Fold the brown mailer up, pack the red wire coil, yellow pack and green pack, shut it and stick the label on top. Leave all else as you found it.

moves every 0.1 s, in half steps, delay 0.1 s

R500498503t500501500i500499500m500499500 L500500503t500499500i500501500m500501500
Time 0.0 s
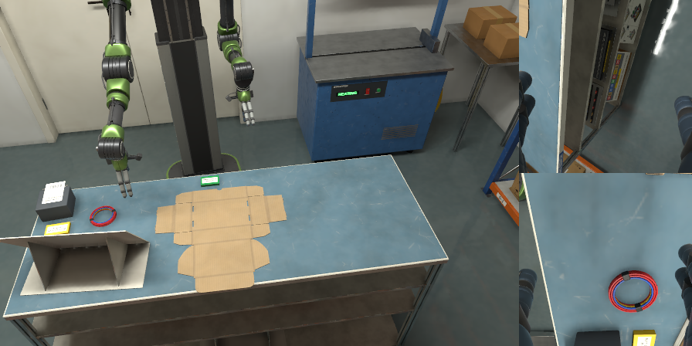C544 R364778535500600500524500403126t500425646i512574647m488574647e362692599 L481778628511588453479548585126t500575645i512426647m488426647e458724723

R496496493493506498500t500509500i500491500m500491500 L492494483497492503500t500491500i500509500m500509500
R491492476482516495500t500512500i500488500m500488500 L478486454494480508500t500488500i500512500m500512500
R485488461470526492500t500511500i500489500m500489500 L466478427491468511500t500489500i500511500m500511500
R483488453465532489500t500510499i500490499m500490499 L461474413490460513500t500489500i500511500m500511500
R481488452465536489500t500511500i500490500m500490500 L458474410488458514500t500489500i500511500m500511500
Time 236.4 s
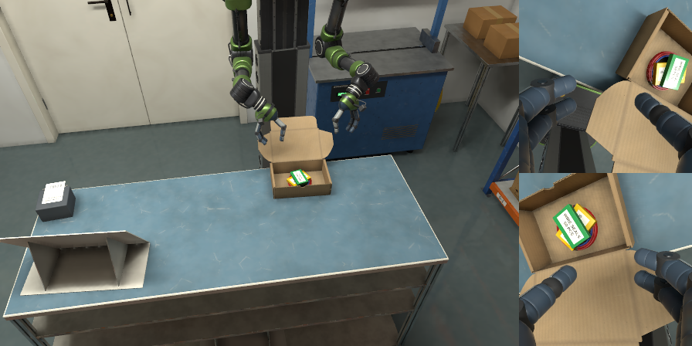C544 R509762573522595477404525514053t500464645i512534647m488534647e477721675 L583761587488595470415474453054t500536645i512465647m488465646e577721693

L501500501
L501502501
hold
hold
L501500501
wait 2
B499500499
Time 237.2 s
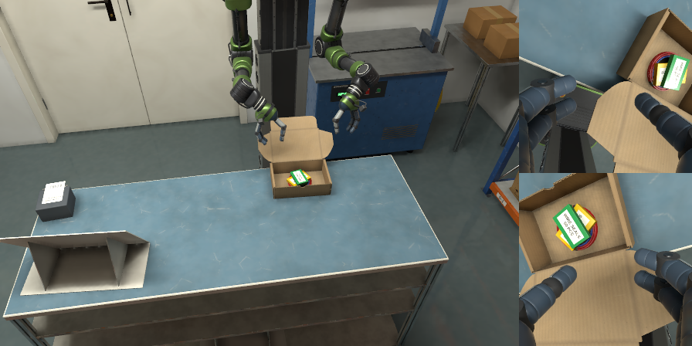C544 R509762573522595477404525514053t500464645i512534647m488534647e477721675 L583762587488595470415475453054t500536645i512465647m488465646e576721693

B490500490
B476502475
B464503462
B462503461
B471501471
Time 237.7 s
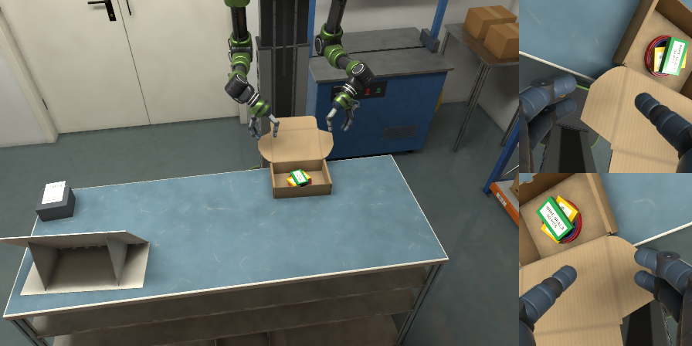C544 R500762585520595476406525521053t500464645i512534647m488534647e476721686 L576762593486595472412475460054t500536645i512465647m488465646e576721698

hold
hold
hold
hold
hold
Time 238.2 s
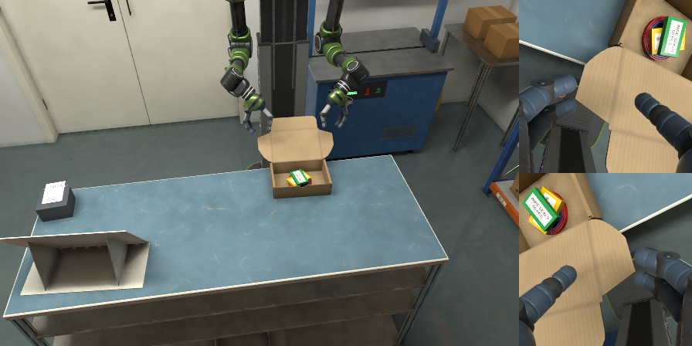C544 R496762590519595475406525524053t500464645i512535647m488534647e476721695 L572762596485595472411475463054t500536645i512465647m488465646e577721702

hold
hold
hold
hold
hold
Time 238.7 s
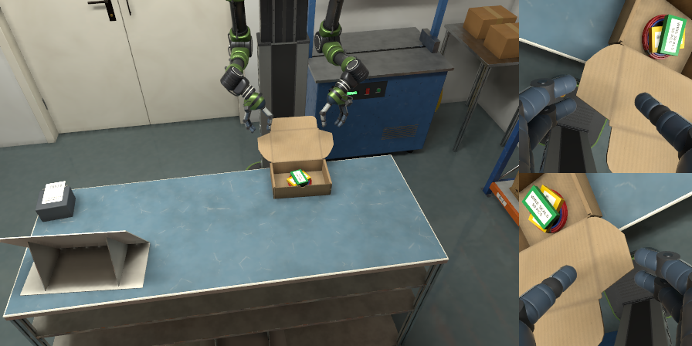C544 R496761593519595474406526524053t500464645i512535647m488534647e476721696 L572761598485595472411474463054t500536645i512465647m488465646e577721703

hold
hold
hold
R500518503 L498518504
R501538501 L500536503
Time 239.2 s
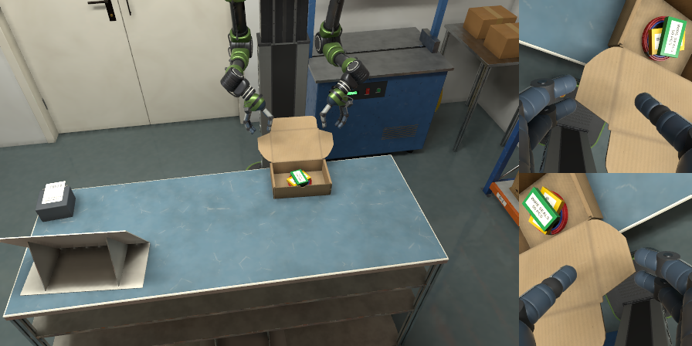C544 R496762591519595474406525524053t500464645i512535647m488534647e476721696 L572762597485595472411475463054t500536645i512465647m488465646e577721703

R501556499 L500554500
R501556499 L500556497
R500542500 L500542500
hold
L500506503
